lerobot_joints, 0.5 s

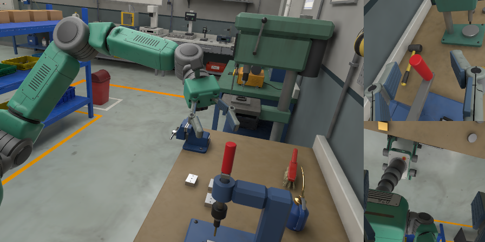R joints 167 7 28 62 -13 -109 22, 425 -207 532, 0 0 -100, 0 -100 0, 116. L joints 160 29 14 83 31 -50 93, 604 258 450, 48 -76 -43, -87 -47 -15, 65. Torso joints 295. Base. Camera 628 -249 683, -18 90 -41, 97 23 8
{"right_j1.pos": 166.6, "right_j2.pos": 6.8, "right_j3.pos": 27.7, "right_j4.pos": 61.8, "right_j5.pos": -12.9, "right_j6.pos": -108.7, "right_j7.pos": 21.7, "right_grip.pos": 100, "left_j1.pos": 160.0, "left_j2.pos": 28.6, "left_j3.pos": 13.9, "left_j4.pos": 82.9, "left_j5.pos": 31.3, "left_j6.pos": -50.0, "left_j7.pos": 92.7, "left_grip.pos": 56, "t1.pos": 294.8, "forward.pos": 0.0, "left.pos": 0.0, "turn_left.pos": 0.0}

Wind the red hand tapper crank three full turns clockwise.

{"right_j1.pos": 166.5, "right_j2.pos": 6.8, "right_j3.pos": 27.7, "right_j4.pos": 61.8, "right_j5.pos": -12.9, "right_j6.pos": -108.7, "right_j7.pos": 21.7, "right_grip.pos": 100, "left_j1.pos": 154.3, "left_j2.pos": 28.2, "left_j3.pos": 18.7, "left_j4.pos": 88.9, "left_j5.pos": 41.7, "left_j6.pos": -30.3, "left_j7.pos": 94.1, "left_grip.pos": 56, "t1.pos": 294.8, "forward.pos": -0.1, "left.pos": -0.1, "turn_left.pos": 0.0}
